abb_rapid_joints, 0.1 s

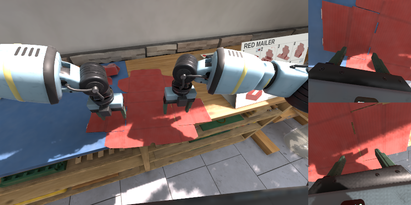R joints 120 32 -95 99 -91 85 -114, 518 -130 53, -1 0 -100, 2 -100 0, 88. L joints 141 30 -120 108 -85 65 -106, 505 138 57, 10 1 -100, 1 -100 -1, 76. Torso joints 344. Base. Head -5 49. Camera 213 -6 462, 66 -6 -75, -8 -100 0
T_ROB_R: MoveAbsJ [120.5,31.5,-94.6,98.9,-91.3,85.3,-113.6], vmax, fine, tool0;
T_ROB_R: g_MoveTo 88.3;
T_ROB_L: MoveAbsJ [140.7,30.0,-119.7,107.7,-85.0,65.4,-105.8], vmax, fine, tool0;
T_ROB_L: g_MoveTo 76.1;
Set_torso [344.0];
Set_base [0.0,0.0,0.0];
Set_head [-4.8,48.7];

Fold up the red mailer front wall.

T_ROB_R: MoveAbsJ [119.8,25.7,-94.2,91.5,-91.4,85.1,-115.0], vmax, fine, tool0;
T_ROB_R: g_MoveTo 96.5;
T_ROB_L: MoveAbsJ [142.1,28.8,-119.4,117.4,-89.9,64.7,-93.6], vmax, fine, tool0;
Set_base [-0.1,0.2,0.0];
